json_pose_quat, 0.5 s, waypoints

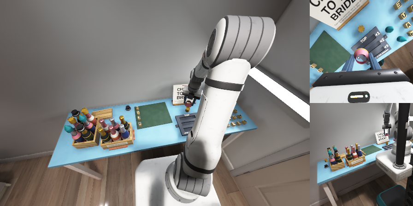R 476 -164 187, 0 -1 -100, -55 -84 1, 44. Base. Head -8 49. Camera 1 139 765, 65 -9 -75, -14 -99 0
{"arm": {"position": [0.476, -0.164, 0.187], "rotation": [0.004, 0.958, -0.286, 0.000], "gripper": 0.044}, "base": [0.000, 0.000, 0.000], "head": [-0.140, 0.849]}

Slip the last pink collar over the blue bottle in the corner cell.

{"arm": {"position": [0.422, 0.025, 0.216], "rotation": [-0.001, 0.942, -0.335, 0.000]}}
